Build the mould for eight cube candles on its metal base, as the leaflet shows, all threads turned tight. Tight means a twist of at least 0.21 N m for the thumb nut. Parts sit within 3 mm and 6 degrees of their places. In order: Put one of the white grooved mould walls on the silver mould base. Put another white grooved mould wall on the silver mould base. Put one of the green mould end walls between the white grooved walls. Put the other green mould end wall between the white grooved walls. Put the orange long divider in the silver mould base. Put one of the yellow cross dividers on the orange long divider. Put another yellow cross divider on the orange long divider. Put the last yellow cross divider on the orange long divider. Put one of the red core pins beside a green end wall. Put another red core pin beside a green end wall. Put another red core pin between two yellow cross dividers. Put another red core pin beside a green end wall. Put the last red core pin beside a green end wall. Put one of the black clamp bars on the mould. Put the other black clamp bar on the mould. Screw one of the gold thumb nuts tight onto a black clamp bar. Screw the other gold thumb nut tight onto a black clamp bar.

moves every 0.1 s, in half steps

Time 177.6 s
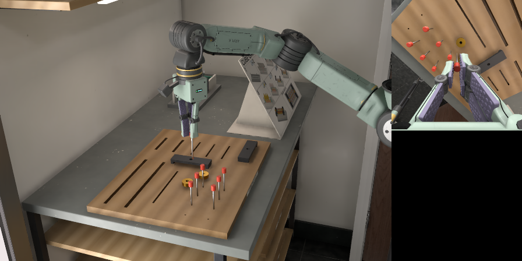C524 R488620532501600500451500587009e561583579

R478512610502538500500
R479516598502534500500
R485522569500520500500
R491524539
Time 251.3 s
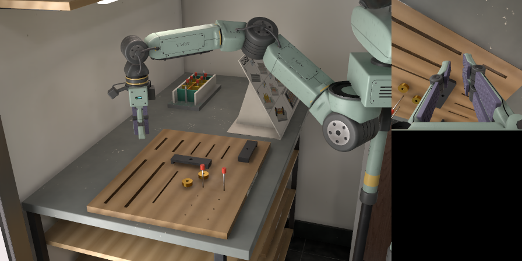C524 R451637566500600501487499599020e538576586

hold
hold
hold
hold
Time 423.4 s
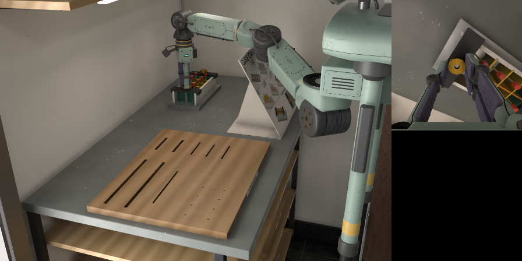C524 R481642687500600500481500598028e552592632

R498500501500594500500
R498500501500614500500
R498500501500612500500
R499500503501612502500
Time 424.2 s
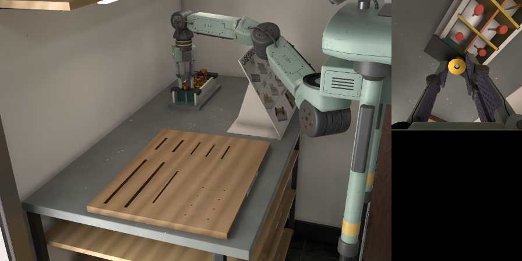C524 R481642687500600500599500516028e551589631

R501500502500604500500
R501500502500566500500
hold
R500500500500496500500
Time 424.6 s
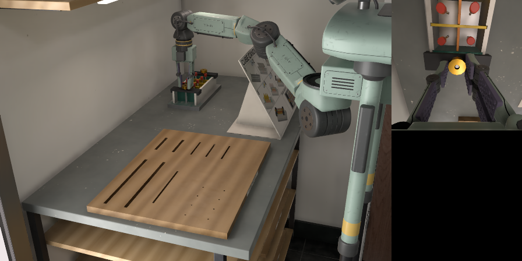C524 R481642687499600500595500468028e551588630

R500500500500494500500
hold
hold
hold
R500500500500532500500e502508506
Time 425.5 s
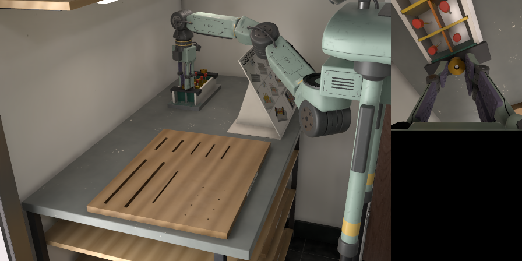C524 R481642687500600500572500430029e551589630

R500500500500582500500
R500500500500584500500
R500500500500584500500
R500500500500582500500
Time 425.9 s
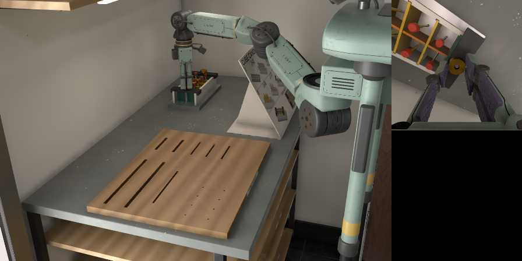C524 R481642687500600500518500402029e551589630

R499500498500576500500
R499500498500548500500
hold
hold
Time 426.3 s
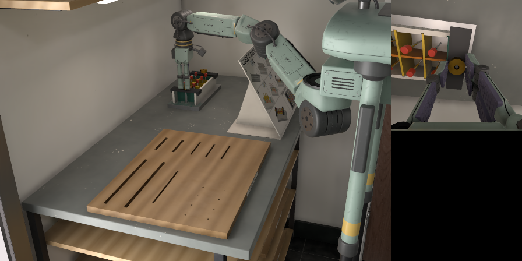C524 R481642687500600500474500403029e551588630

hold
R498500501500500500510
R498500501500500500508
R500500500
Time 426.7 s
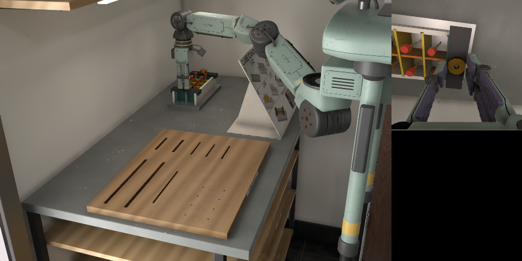C524 R481642687500600500474500403032e550588630

hold
R502484499
R504460499
R522440491500500500514
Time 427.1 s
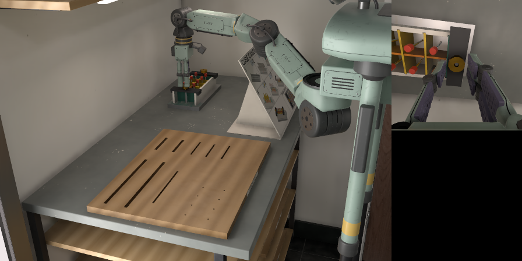C524 R481638687500600500474500403037e550587629

R550434481
R563442476e575454499
R552460478e564478505
R530480489e538494505
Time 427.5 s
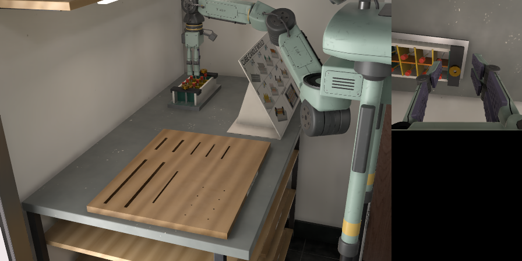C524 R492626683500600501474500403051e564578629

R511494496
hold
hold
hold
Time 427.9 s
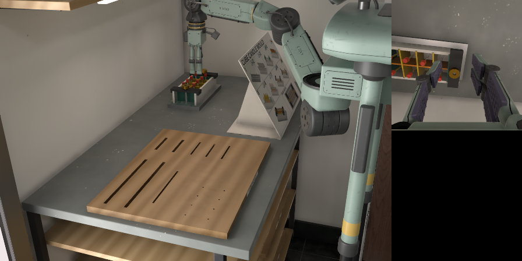C524 R494625682500600500474500403051e566578629

R500500500
hold
hold
hold
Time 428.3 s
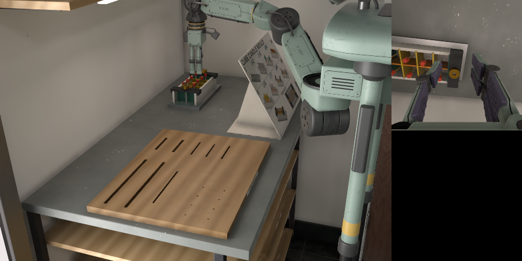C524 R494625682500600500474500403051e566578629

hold
hold
hold
hold
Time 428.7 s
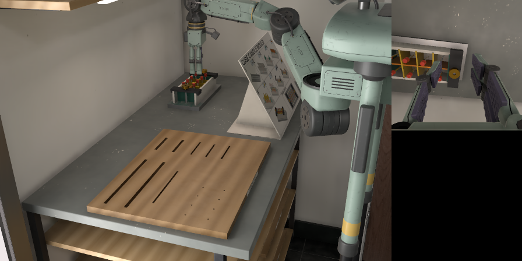C524 R494625682500600500474500403051e566578629

done
